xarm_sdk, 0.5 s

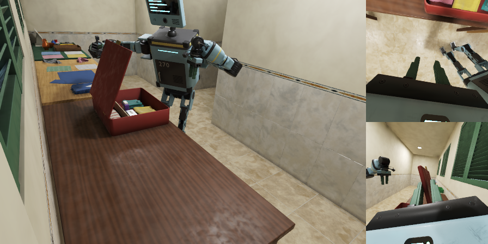R 522 -283 423, 44 84 32, 77 -53 36, 18. L 407 306 295, 5 -5 -100, -65 -76 1, 36. Base. Camera 1702 766 654, -83 -32 -45, -39 92 6
right.set_servo_cartesian([522.4, -282.9, 422.8, 48.6, -61.5, -169.8])
right.set_gripper_position(142)
left.set_servo_cartesian([407.3, 306.4, 294.9, 179.7, -4.3, -40.5])
left.set_gripper_position(277)
base.move(0.0, 0.0, 0.0)

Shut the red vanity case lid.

right.set_servo_cartesian([458.6, -238.9, 382.8, 64.8, -50.0, -182.9])
left.set_servo_cartesian([407.4, 306.3, 294.9, 179.7, -4.3, -40.5])
base.move(0.2, -0.1, 0.0)
